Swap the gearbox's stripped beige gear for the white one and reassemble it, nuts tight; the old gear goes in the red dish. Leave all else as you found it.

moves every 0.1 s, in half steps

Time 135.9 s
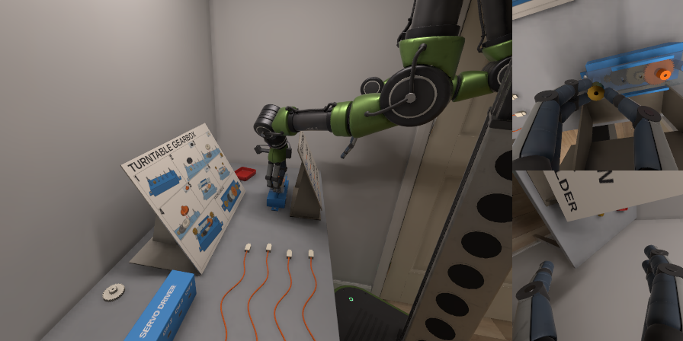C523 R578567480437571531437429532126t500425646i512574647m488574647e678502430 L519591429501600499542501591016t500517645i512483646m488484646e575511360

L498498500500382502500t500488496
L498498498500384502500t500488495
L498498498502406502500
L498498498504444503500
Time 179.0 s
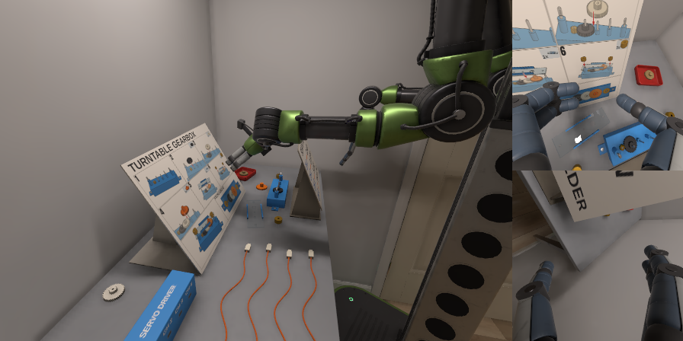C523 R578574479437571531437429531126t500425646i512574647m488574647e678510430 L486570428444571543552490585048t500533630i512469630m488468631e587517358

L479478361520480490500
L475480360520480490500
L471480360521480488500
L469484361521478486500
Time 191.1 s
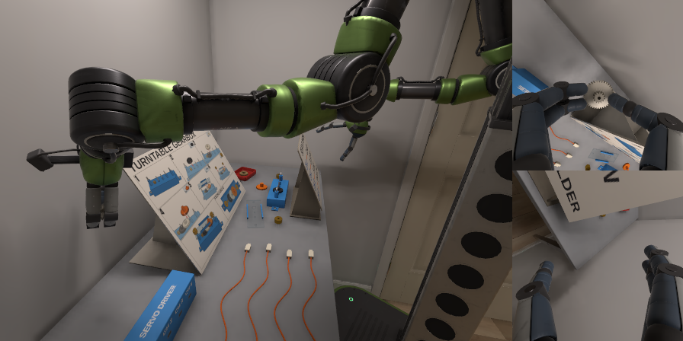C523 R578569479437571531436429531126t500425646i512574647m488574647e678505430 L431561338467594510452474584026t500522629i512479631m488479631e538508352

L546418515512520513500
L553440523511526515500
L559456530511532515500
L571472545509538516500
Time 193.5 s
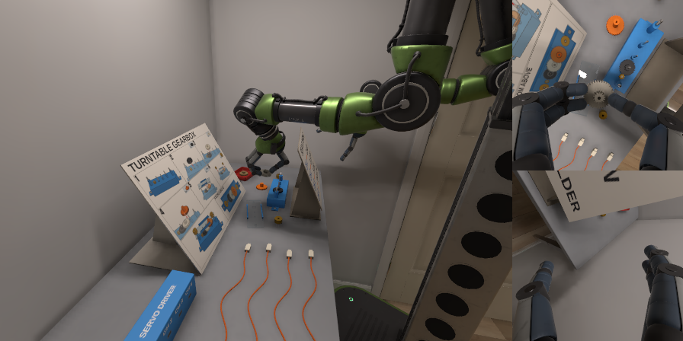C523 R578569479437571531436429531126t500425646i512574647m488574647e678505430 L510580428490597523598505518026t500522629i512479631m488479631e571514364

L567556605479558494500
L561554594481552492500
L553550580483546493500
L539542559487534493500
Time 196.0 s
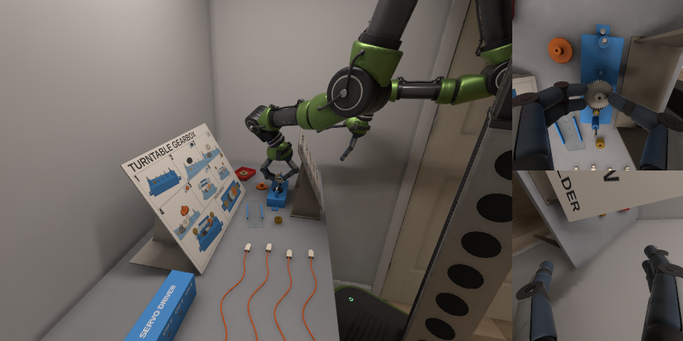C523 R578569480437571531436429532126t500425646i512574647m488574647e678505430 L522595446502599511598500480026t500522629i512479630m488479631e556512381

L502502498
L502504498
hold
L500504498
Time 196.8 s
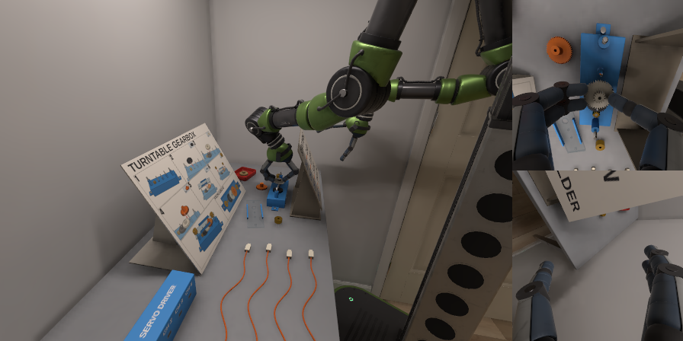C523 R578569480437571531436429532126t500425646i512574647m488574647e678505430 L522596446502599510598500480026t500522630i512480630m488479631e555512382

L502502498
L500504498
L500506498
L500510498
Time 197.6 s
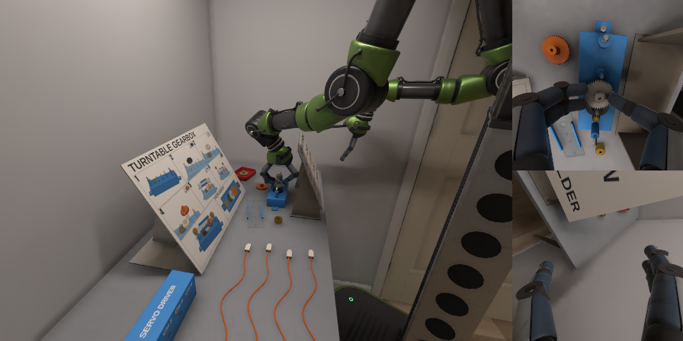C523 R578569480437571531436429531126t500425646i512574647m488574647e678505430 L522599446502599511598500480026t500522629i512479630m488479631e555511382

L502512498
L502498498
hold
hold
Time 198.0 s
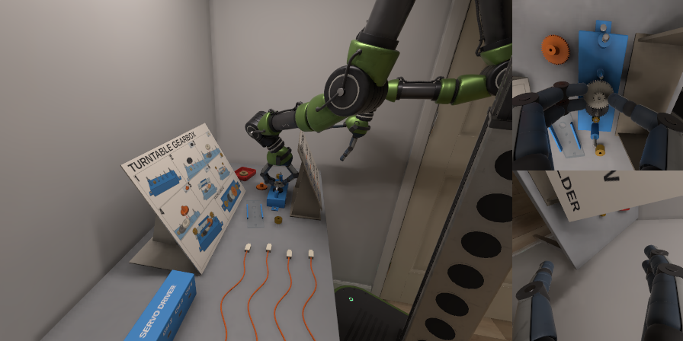C523 R578569480437571531436429532126t500425646i512574647m488574647e678505430 L522600446502599510598500480026t500522629i512479630m488479631e555511383

hold
hold
hold
hold
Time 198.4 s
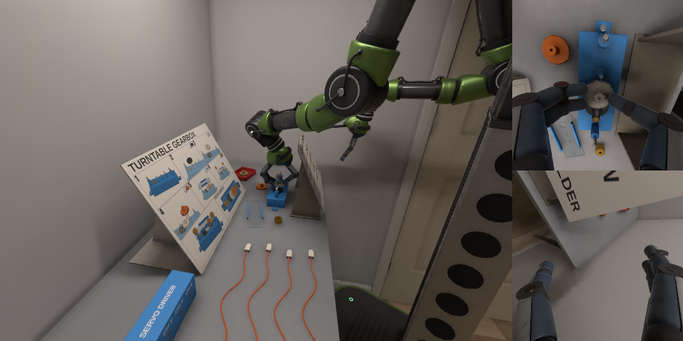C523 R578569480437571531437429532126t500425646i512574647m488574647e679505430 L522599446502599511598500480026t500522629i512479630m488479631e555511382

L500498500500494500500
L500500500498486498500
L500500498498486498500
L500502498500490500500
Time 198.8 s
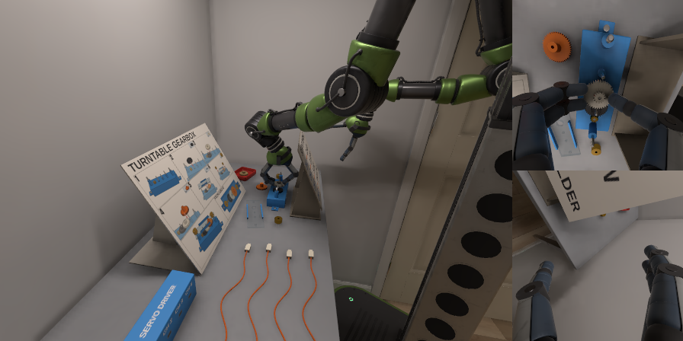C523 R578569480437571531437429532126t500425646i512574647m488574647e678505430 L522599446503599510599499485026t500522629i512479630m488479631e555511382

L500504498
L502508498
L502510498
hold
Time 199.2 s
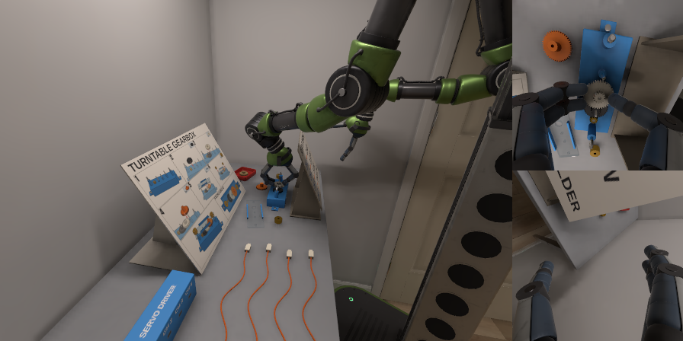C523 R578569480437571531437429532126t500425646i512574647m488574647e678505430 L522600446502599510599499487026t500522629i512479630m488479631e555511382

hold
hold
hold
L502498498
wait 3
Lt500493497i500505498m500506498
L500500498t500498499i500502499m500502499
Lt500501500i500499500m500499500
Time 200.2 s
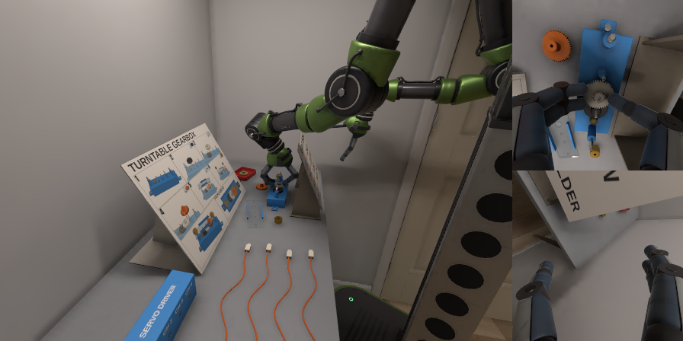C523 R578569480437571531436429532126t500425646i512574647m488574647e678505430 L522601446502599510599499487026t500522629i512479630m488479631e555511382

Lt500503500i500498500m500497500
L500500500t500504500i500496500m500496500
Lt500506500i500495500m500495500
Lt500511500i500491500m500492500
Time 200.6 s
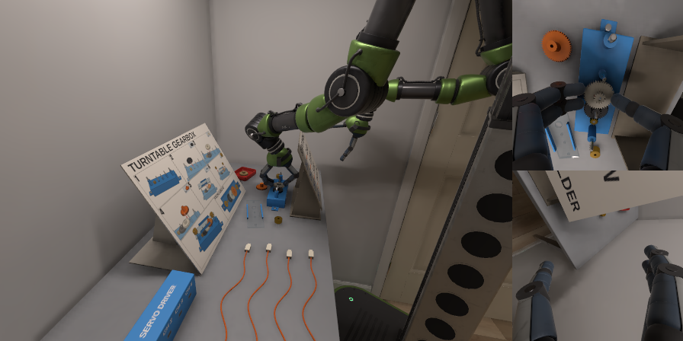C523 R578569480437571531437429532126t500425646i512574647m488574647e678505430 L522601446502599510599499487033t500526629i512476630m488475631e555511382

Lt500508500
Lt500505500
Lt500501500
L502498498
L502490498
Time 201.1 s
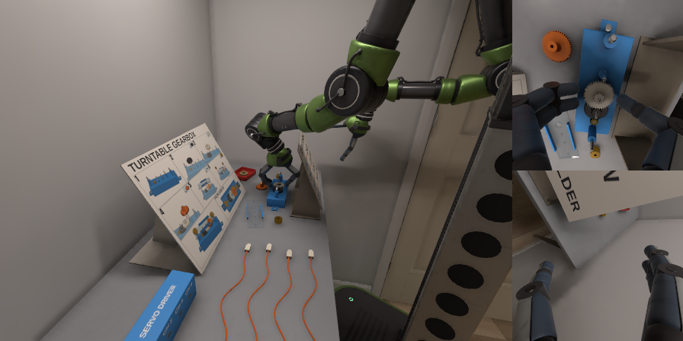C523 R578569480437571531437429532126t500425646i512574647m488574647e678505430 L522601446502599510599499487047t500533629i512469631m488469631e555511382

L502480498
L500464498
L500456498500498500500
L497456504498488500500
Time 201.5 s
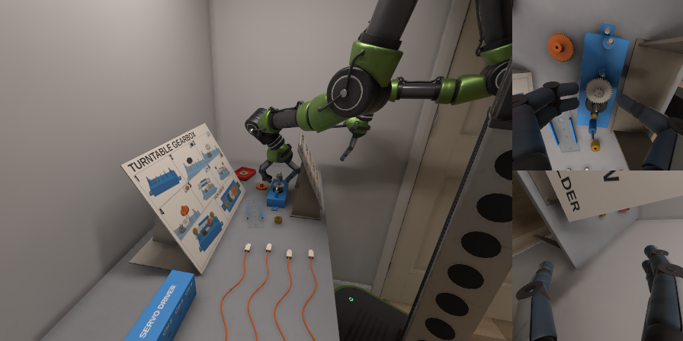C523 R578569480437571531436429532126t500425646i512574647m488574647e678505430 L522596447502599510599500487047t500533629i512469631m488469631e556512381

L496462509494476501500
L488468518491458502500
L481472525491444502500
L474478529493432503500
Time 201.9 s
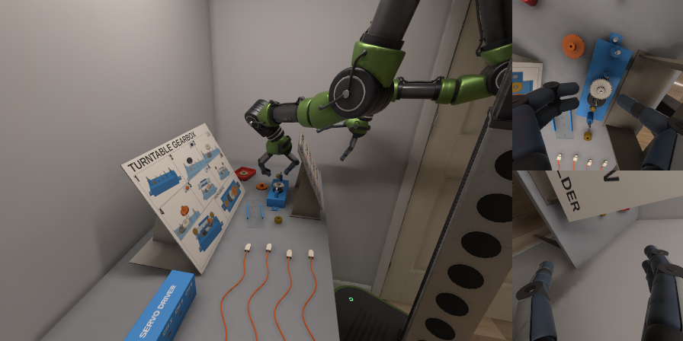C523 R578569480437571531437429532126t500425646i512574647m488574647e678505430 L520590449499600506600500507047t500533629i512469631m488469631e556512380

L469484531496426501500
L467494530496422501500
L465504530498422500500
L465520530500422498500
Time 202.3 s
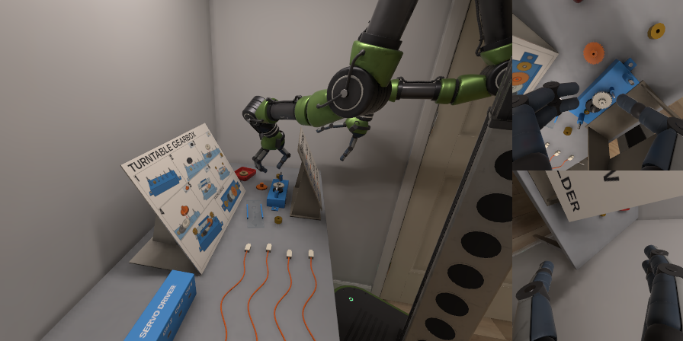C523 R578569480437571531436429532126t500425646i512574647m488574647e678505430 L514589455497600502587502550047t500533629i512469631m488469631e555512381

L465534530501422496500
L470548529501426496500
L474556527501432496500
L482556521500446498500
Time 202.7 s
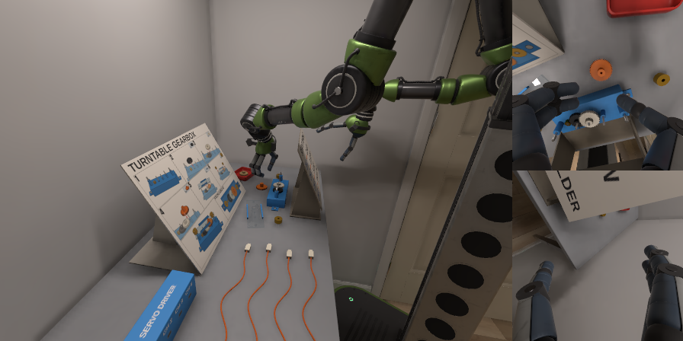C523 R578569480437571531436429532126t500425646i512574647m488574647e678505430 L509595459499600501561500579047t500533629i512469631m488469631e553511384

L489550516500458498500
L494538511500472500500
L497528505500480500500
L499516504
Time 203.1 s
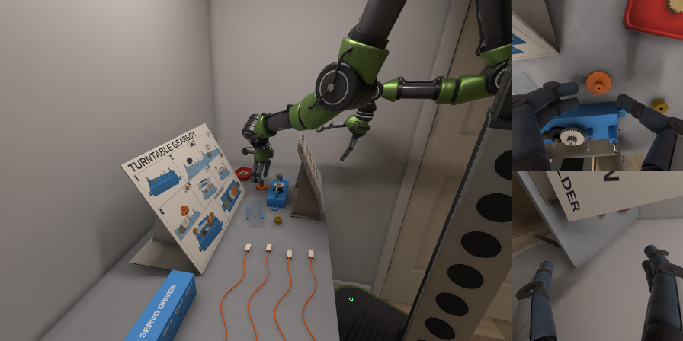C523 R578569480437571531437429532126t500425646i512574647m488574647e679505430 L507604462500600500539500592047t500533629i512469631m488469631e550509387

hold
hold
hold
L500500498
L500512498
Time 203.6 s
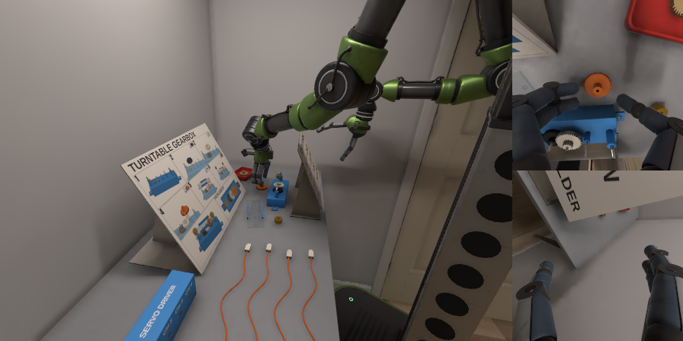C523 R578569480437571531437429532126t500425646i512574647m488574647e679505430 L507605463500600500537500593047t500533629i512469631m488469631e550509388

L501524496
L501530496
L500526498
L500520500
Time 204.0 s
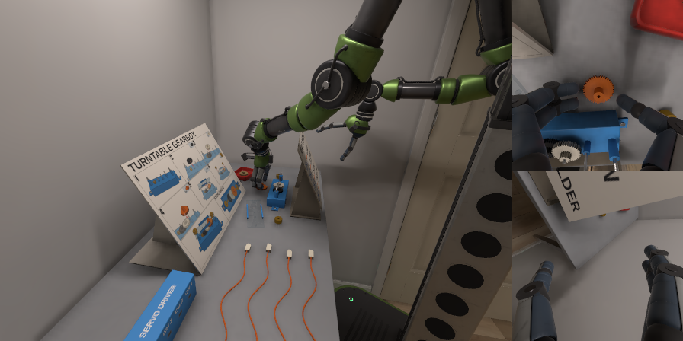C523 R578569480437571531437429532126t500425646i512574647m488574647e678505430 L507609462500600500537500593047t500533629i512469631m488469631e548508390

L500514498
L502510498
hold
hold
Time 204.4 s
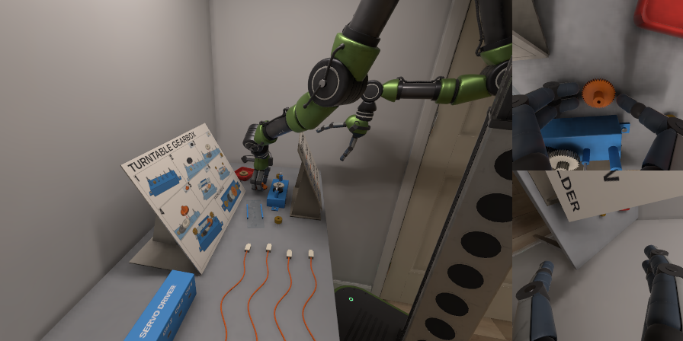C523 R578569480437571531437429532126t500425646i512574647m488574647e679505430 L507611462500600500537500593047t500533629i512469631m488469631e547508391

L500498498
hold
Lt500496500i500504500m500504500
Lt500495500i500505500m500505500
Li500505500m500505500
Lt500495500i500505500m500505500
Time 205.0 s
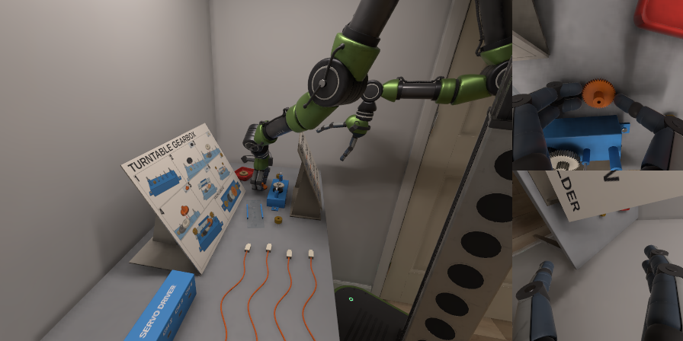C523 R578569480437571531437429532126t500425646i512574647m488574647e679505430 L507611462500600500537500593041t500530629i512472631m488472631e547508391

Lt500495500i500505500m500505500
Lt500495500i500505500m500505500
Lt500495500i500505500m500505500
Lt500495500i500501500m500505500
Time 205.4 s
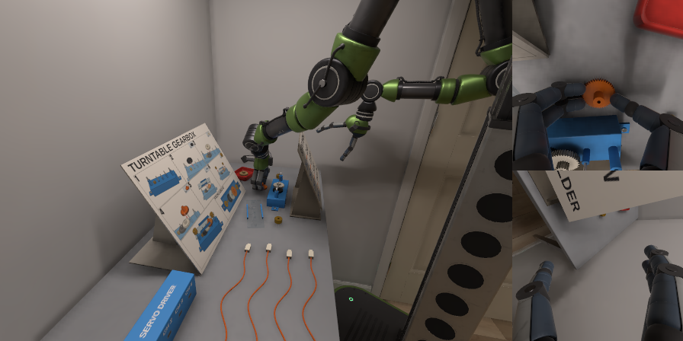C523 R578569480437571531437429532126t500425646i512574647m488574647e679505430 L507611463500600500537500593030t500524629i512477631m488477631e547508391

Lt500498501i500499500m500500499
Lt500497498i500503498m500503498
Lt500494496i500506497m500506496
Lt500491495i500509497m500509497
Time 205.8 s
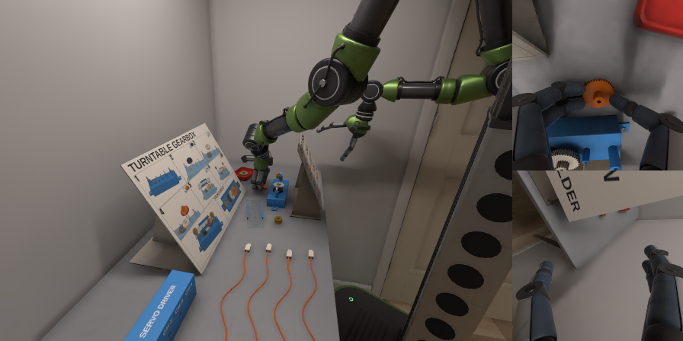C523 R578569480437571531437429532126t500425646i512574647m488574647e678505430 L507611463500600500537500593030t500524629i512477631m488477631e547508391

Li500508497m500508497
hold
hold
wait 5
L500482498500506500500
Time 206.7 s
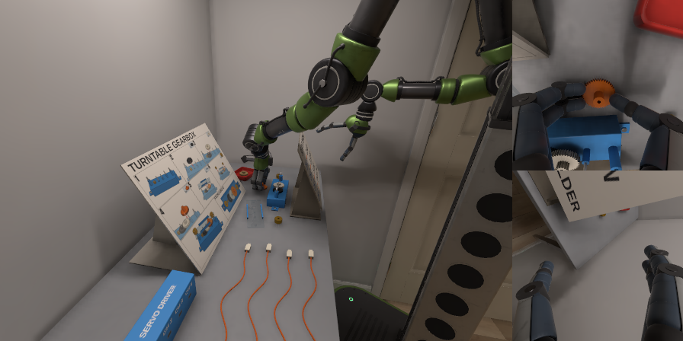C523 R578569480437571531437429532126t500425646i512574647m488574647e678505430 L507611462500600500537500593030t500524629i512477631m488477631e547508391

L501466496500516502500
L499448496500530502500
L500444492498544502500
L502442488498558500500
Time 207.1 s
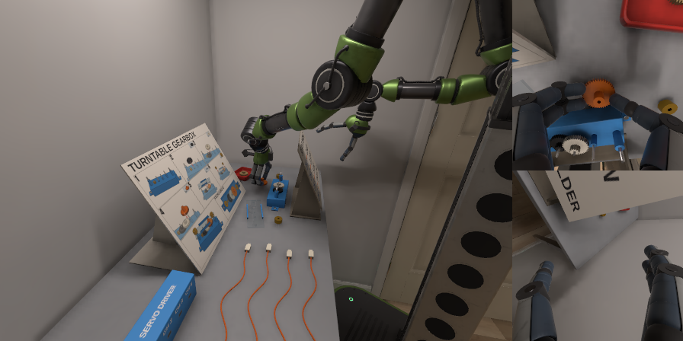C523 R578569480437571531437429532126t500425646i512574647m488574647e679505430 L507604462499600500550500587030t500524629i512477631m488477631e549509389

L509442485498570500500
L516446483500576500500
L524452482500580500500
L533460480500580498500
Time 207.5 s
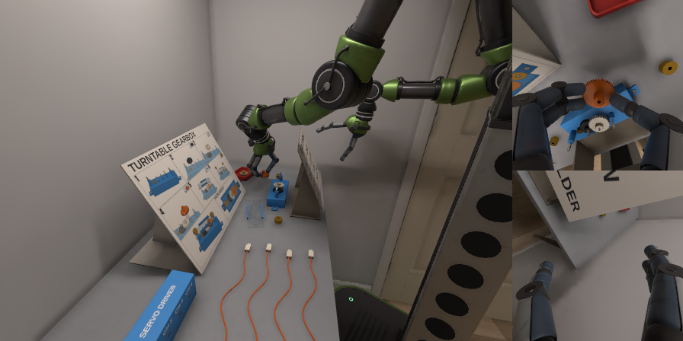C523 R578569480437571531436429532126t500425646i512574647m488574647e678505430 L508596460499600500578501563030t500524629i512477631m488477631e549509388

L541466480498580498500
L547476479498580498500
L553484478498580498500
L553494480498572498500
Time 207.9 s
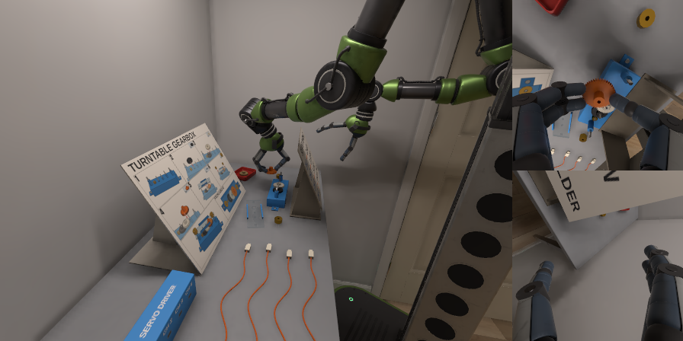C523 R578569480437571531437429532126t500425646i512574647m488574647e679505430 L516590456499600501599501514029t500524629i512477631m488477631e550509389

L549500481498562500500
L537504487498546500500
L526506491500532500500
L515510495500518498500
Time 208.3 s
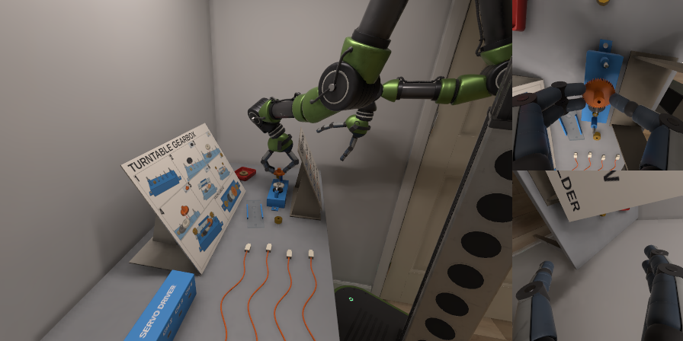C523 R578569480437571531437429532126t500425646i512574647m488574647e678505430 L523591454500600500599500483029t500524629i512477631m488477631e553509389

L509512496
L502510498
hold
L500500498
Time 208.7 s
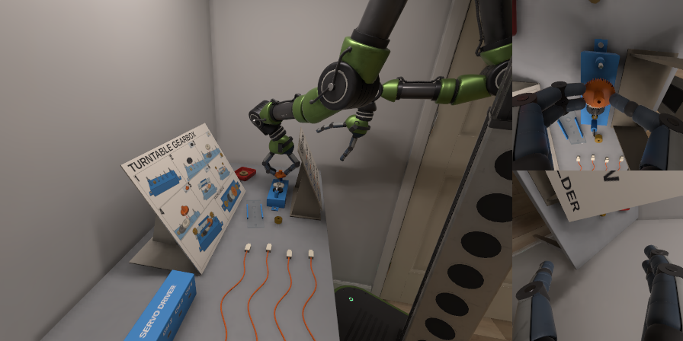C523 R578569480437571531436429532126t500425646i512574647m488574647e678505430 L524593454501600500598499480029t500524629i512477631m488477631e552509390

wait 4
L500500498
hold
L500502498
hold
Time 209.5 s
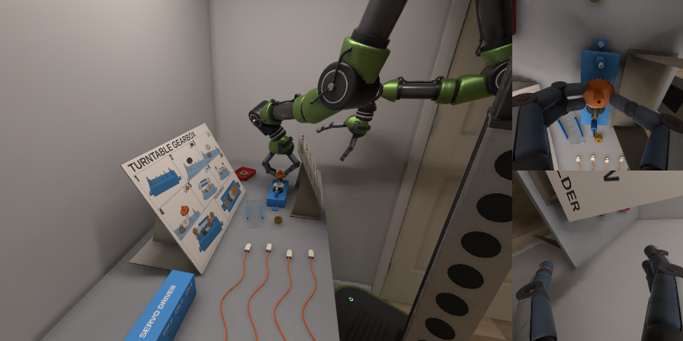C523 R578569480437571531437429532126t500425646i512574647m488574647e678505430 L524593453501600500598499480029t500524629i512477631m488477631e552509389

L500502498
L500502498
L500502498
L500504498
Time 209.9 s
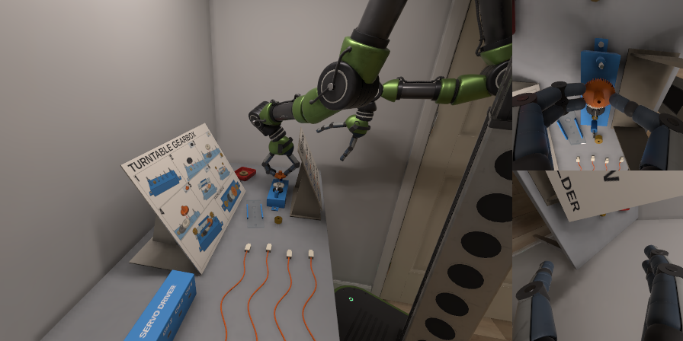C523 R578569480437571531437429532126t500425646i512574647m488574647e678505430 L524593453501600500598499480029t500524629i512477631m488477631e552509390

hold
L500504498
hold
L502502498
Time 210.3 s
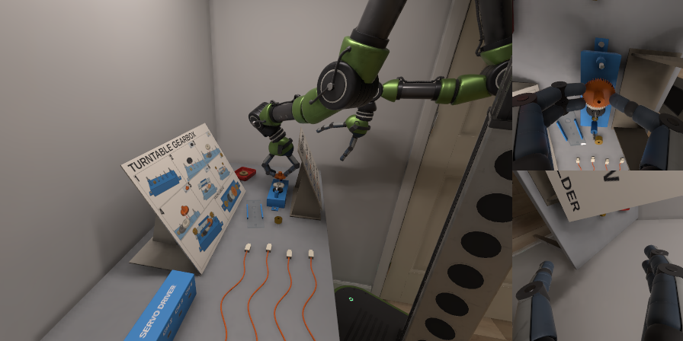C523 R578569480437571531437429532126t500425646i512574647m488574647e678505430 L524594453501600500598499480029t500524629i512477631m488477631e552509390

L502502498
L502506498
L500508498
L500510498
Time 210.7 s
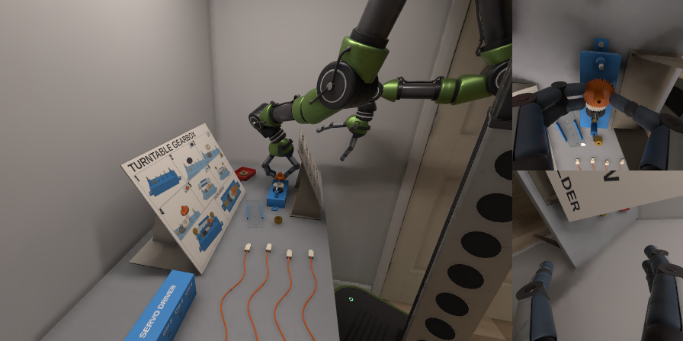C523 R578569480437571531437429532126t500425646i512574647m488574647e678505430 L524595453501600500598500480029t500524629i512477631m488477631e552509390

L500512498
L500512498
L500512498
L500512498
